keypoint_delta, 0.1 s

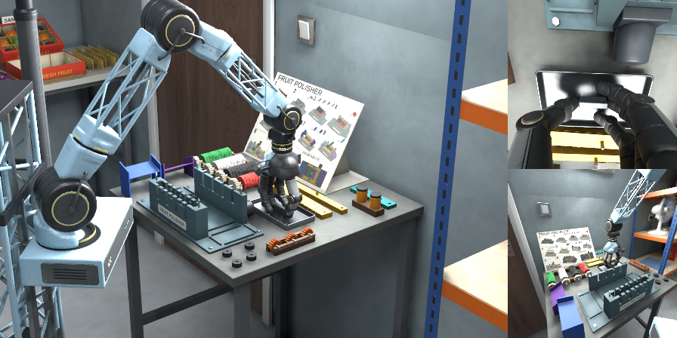R 77 1076 2198, 0 100 -1, -59 0 81, 49, tips 0 -36 176, 30 14 178, 0 37 178, -30 14 178. Base. Camera 1104, 0 40 92, 100 0 0

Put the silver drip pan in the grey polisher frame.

R500500500497500504503500496t500500500i500495500r500495500 B500500500
